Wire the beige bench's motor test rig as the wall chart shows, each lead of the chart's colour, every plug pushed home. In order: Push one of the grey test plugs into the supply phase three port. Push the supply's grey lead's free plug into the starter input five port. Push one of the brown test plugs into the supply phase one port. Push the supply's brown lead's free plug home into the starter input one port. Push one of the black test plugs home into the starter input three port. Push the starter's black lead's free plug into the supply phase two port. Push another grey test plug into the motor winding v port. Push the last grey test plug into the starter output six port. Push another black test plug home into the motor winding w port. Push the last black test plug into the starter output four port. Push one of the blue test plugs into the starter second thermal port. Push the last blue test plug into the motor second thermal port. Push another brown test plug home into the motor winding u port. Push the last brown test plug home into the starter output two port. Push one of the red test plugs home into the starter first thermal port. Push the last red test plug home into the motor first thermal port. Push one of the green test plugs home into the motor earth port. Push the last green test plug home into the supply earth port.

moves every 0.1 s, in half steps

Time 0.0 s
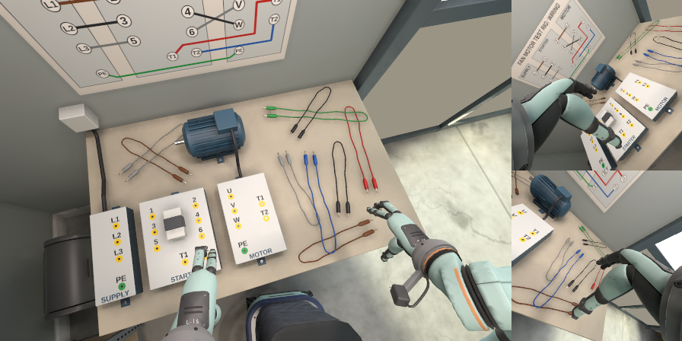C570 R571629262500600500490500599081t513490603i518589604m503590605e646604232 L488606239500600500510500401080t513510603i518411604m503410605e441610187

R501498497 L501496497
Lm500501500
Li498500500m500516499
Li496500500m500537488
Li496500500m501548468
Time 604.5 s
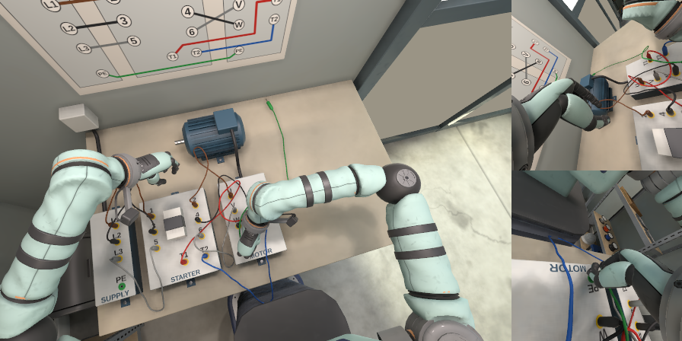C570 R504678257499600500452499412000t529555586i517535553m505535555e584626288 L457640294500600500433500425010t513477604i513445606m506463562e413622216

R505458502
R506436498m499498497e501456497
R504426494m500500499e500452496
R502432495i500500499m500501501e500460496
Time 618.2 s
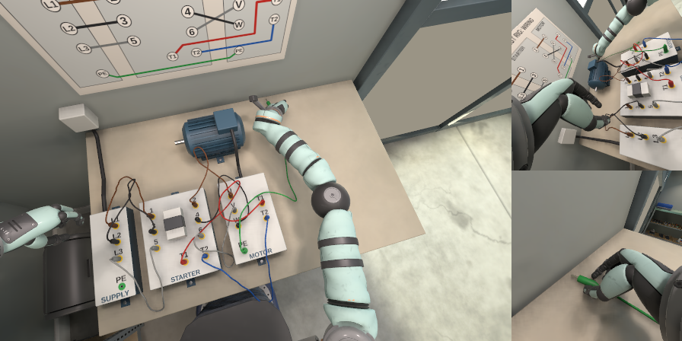C570 R525693379472580553589500546009t513524604i513554606m505537562e554645281 L421622262500600500441500419010t513477604i513445606m506463562e371616193

hold
Rt499504500i500494500
Rt499504500i500493500
Rt499504500
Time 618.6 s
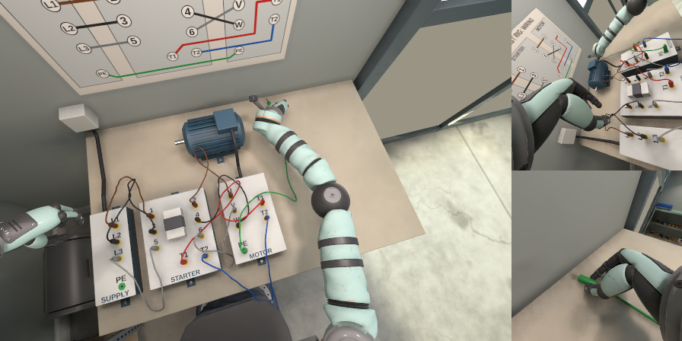C570 R525693380472580553589500546003t513527605i513550607m505537562e554645281 L421622262500600500441500419010t513477604i513445606m506463562e371616193

Rt500503499i501493498
Rt501514495i503484493m500500498
Rt502524489i505474486m500500497
Rt503529486i506472484
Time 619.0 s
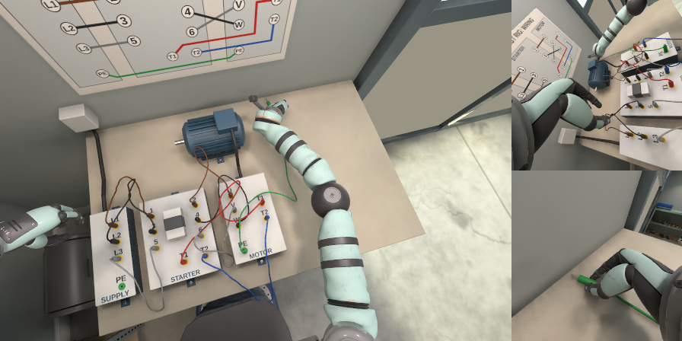C570 R525693379472580553589500547001t513528604i514547605m505537560e554645281 L421622262500600500441500419010t513477604i513445606m506463562e371616193

Rm500500497
Rt503528487m500500497
hold
Rm500500497
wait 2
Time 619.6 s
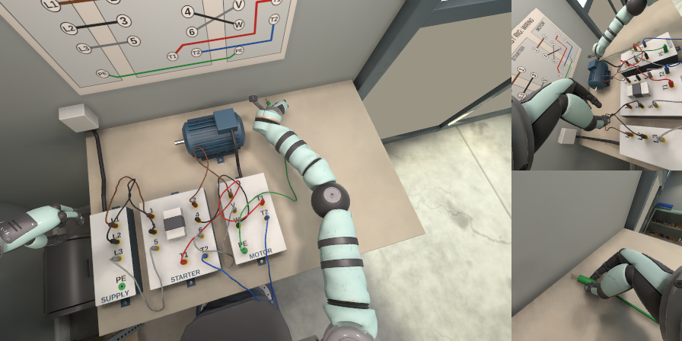C570 R525693379472580553589500547001t513529604i513547605m505537555e554645281 L421622262500600500441500419010t513477604i513445606m506463562e371616193

Rm500500498
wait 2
R503486497m500501498
R503472497
R503460497498498501500t502522491i504479490
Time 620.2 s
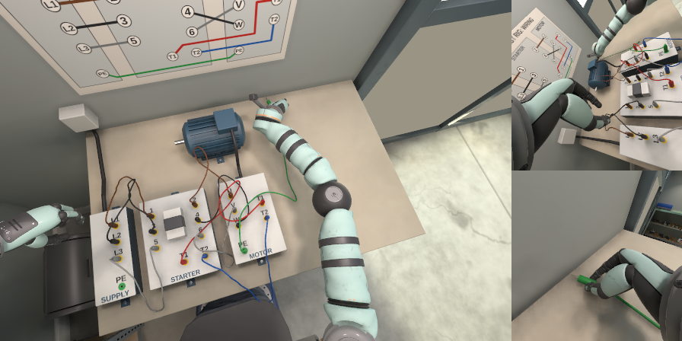C570 R525691380472580553589500546001t513529604i513547605m505538553e554644281 L421622262500600500441500419010t513477604i513445606m506463562e371616193

R500450494498496501500t501514495i502486494
R499438492497490497500t501513495i502487495
R497428488491480495500e513460499
R494414485488472492500e516452498
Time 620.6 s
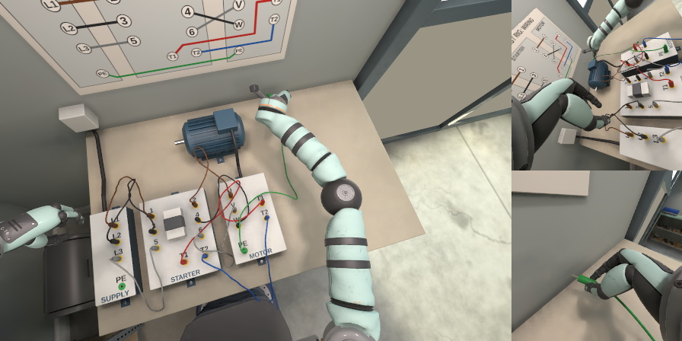C570 R524678378469583547584500554002t513528604i513548606m505538553e558637281 L421622262500600500441500419010t513477604i513445606m506463562e371616192

R491404482487466490500e514452497
R486402477485464489500
R482400473487462488500t501515495i503484494
R473412459488460486500t501513496i502486495
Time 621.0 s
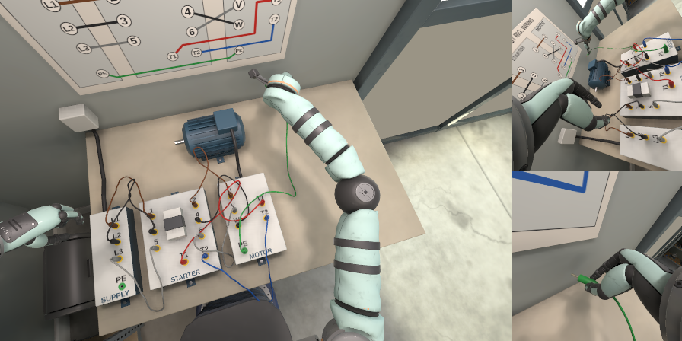C570 R521657374466589530567500575002t513528604i513548606m505538553e562626280 L421622262500600500441500419010t513477604i513445606m506463562e371616192

R462426444488460486500
R456440434489460485500t502515495i503484494
R451452427491458482500t502518493i503482492
R447464424490458480500t502521492i504479490
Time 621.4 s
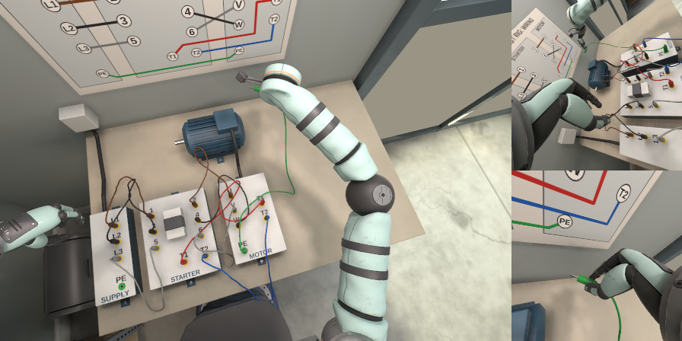C570 R511644359472595513540499592002t513528604i516547606m505538553e565619278 L421622262500600500441500419010t513477604i513445606m506463562e371616192

R445472423492458480500t503523490i502476488e495476493
R444476421494458481500t505526489i501475486
R445482419494456481500t507528486i504473484
R445486419496456480500t508529486i505473485
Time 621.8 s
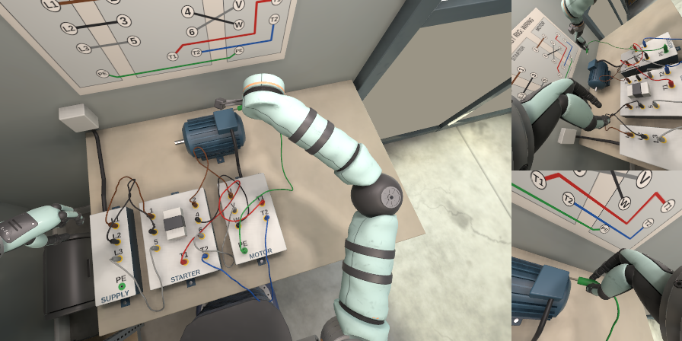C570 R499639342485599501508500600001t510528604i514547605m505538553e565614277 L421622262500600500441500419010t513477604i513445606m506463562e371616193

R444488421500458478500
R444490421502456478500t508528487
R443492419502456480500
R445492419502456480500
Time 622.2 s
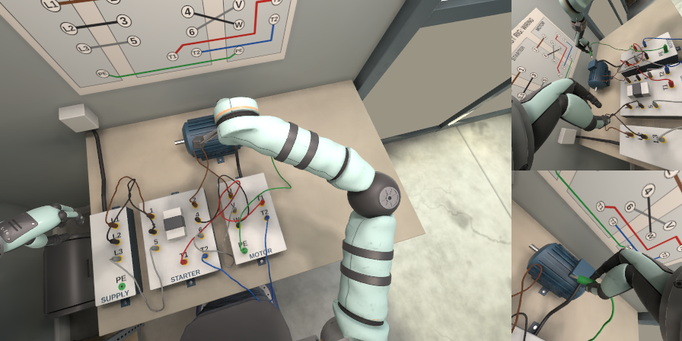C570 R487637325502600501475499597001t513528604i514547606m505538553e561611276 L421622262500600500441500419010t513477604i513445606m506463562e371616193

R447494418505456481500
R447494418508456482500
R447496418510456481500
R447498418512456482500
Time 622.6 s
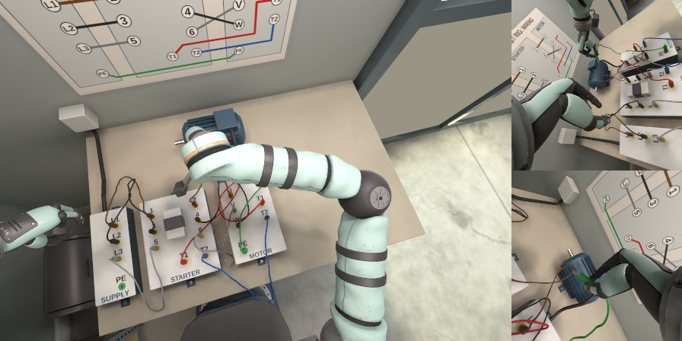C570 R475637307515598510444500583001t516528604i513547605m505538553e555608276 L421622262500600500441500419010t513477604i513445606m506463562e371616193

R447498418513456484500t501526488i505476487
R447498418514458486500t501528486i506473485
R449498417514458488500t500526488i505476487
R449500417517456489500t499518493i503483493
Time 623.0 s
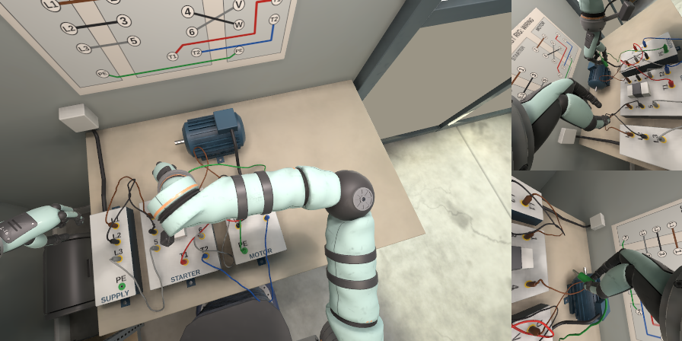C570 R463637289521594528420500560001t517529604i513547606m505538553e546606275 L421622262500600500441500419010t513477604i513445606m506463562e371616193

R449500417518456491500t498513495i502488495
R451500416518458491500i502487495
R451502416519458492500
R450504415519458494500
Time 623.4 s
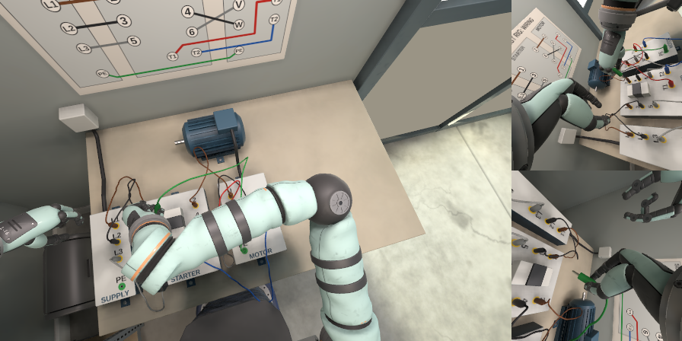C570 R451637272515587547405500530002t515529604i513548606m505538553e535606273 L421622262500600500441500419010t513477604i513445606m506463562e371616193

R450504415518458497500
R450506415519458499500
R453510416520458501500t500516495i503483493
R453514416520458502500t500518493i504480491e445530486
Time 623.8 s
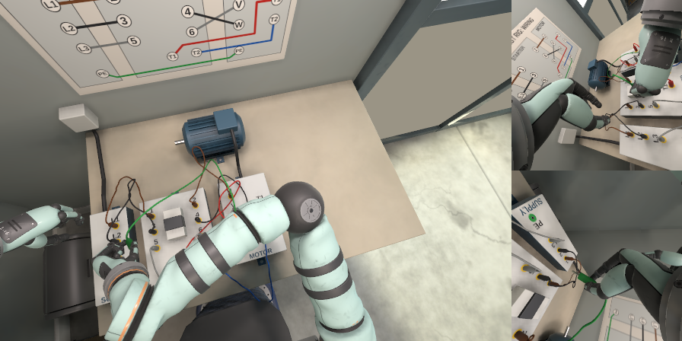C570 R439639253499578563400500498002t515529604i513548606m505538553e523607269 L421622262500600500441500419010t513477604i513445606m506463562e371616193

R451518416519460503500t501521491i505477489e445536486
R455532421517462504500t501524489i505475487
R460546428518462506500t502526487i506473485
R470564443516464507500t502527487i506471484
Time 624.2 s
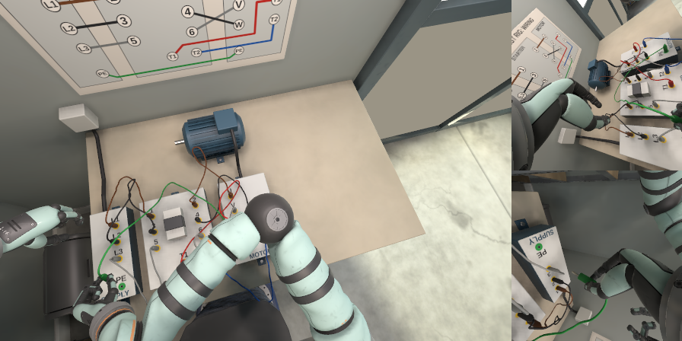C570 R427647236477568570405500469001t515529604i513548606m505538553e511615265 L421622261500600500441500419010t513477604i513445606m506463562e371616193

R480576461514468507500
R490574476511474506500
R497564486509482505500t501524489i505474486
R501554493503490503500t501522491i505477489
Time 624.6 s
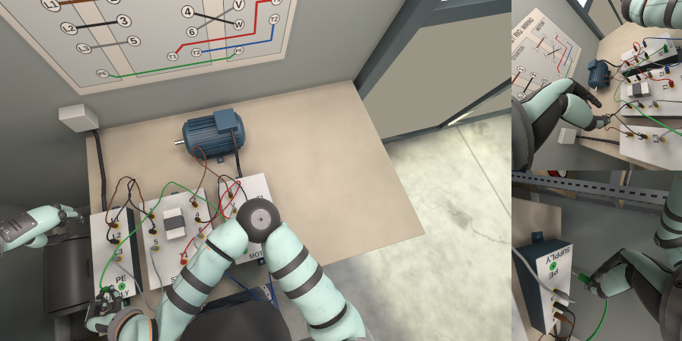C570 R423663230460560569413500451001t515529604i513548606m505538553e509629267 L421622262500600500441500419010t513477604i513445606m506463562e371616193

R503542497t499514495i503484493
R504522498500498500500t499512496i503486495
hold
hold
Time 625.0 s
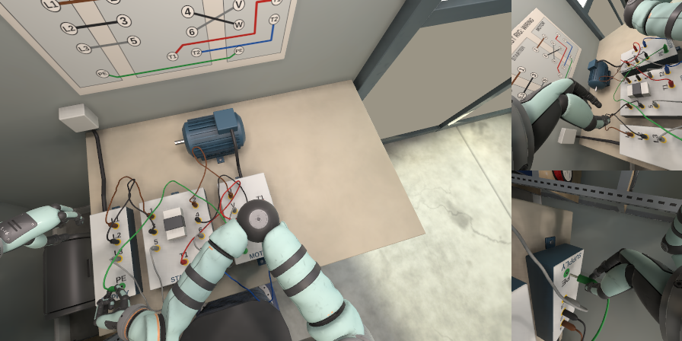C570 R423669230459560568414500449002t513529604i516548606m505538553e509634267 L421622262500600500441500419010t513477604i513445606m506463562e371616193

hold
hold
Rt503513496
hold
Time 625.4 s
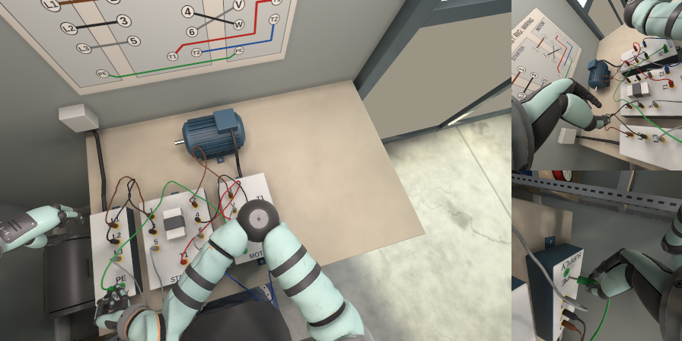C570 R423669230459560568414500449002t512529604i516548606m505538553e509634267 L421622262500600500441500419010t513477604i513445606m506463562e371616193

R503496501
Rt504514495
hold
R504498498
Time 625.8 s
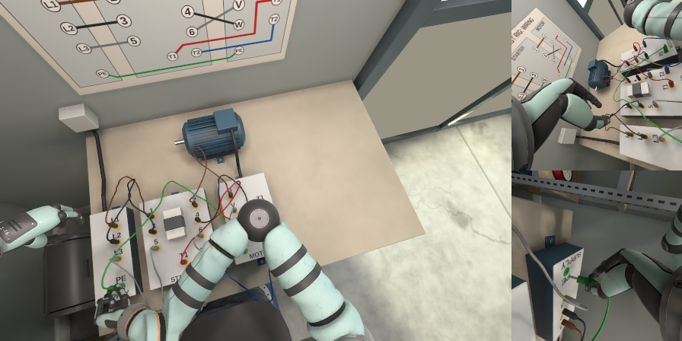C570 R423669230459560569414500449002t513529604i516548606m505538553e509634267 L421622262500600500441500419010t513477604i513445606m506463562e371616193

hold
R504498498501500502500
R503500497499500513500t504513496i499485494
R503502497498500522500
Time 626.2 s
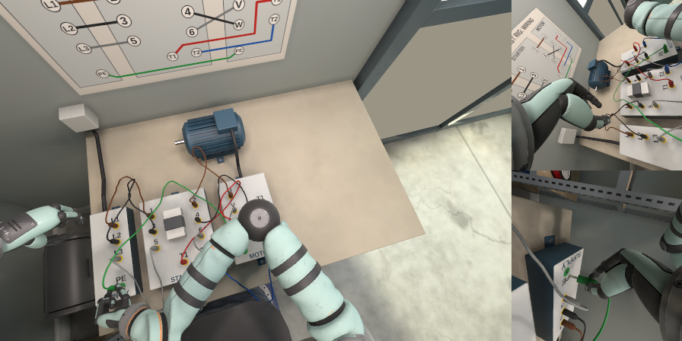C570 R423669230456558568414496449002t513529604i515548606m505538553e510636268 L421622262500600500441500419010t513477604i513445606m506463562e371616193

R506504498498500527500
R506504498498500527500i502487495
R505500496498500516500
hold
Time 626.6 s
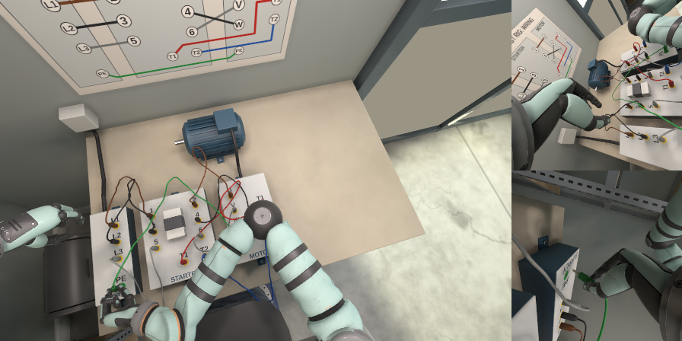C570 R424670230447552567416480449002t517528604i513548606m505538553e513645269 L421622262500600500441500419010t513477604i513445606m506463562e371616193

hold
hold
Rt499513495
hold
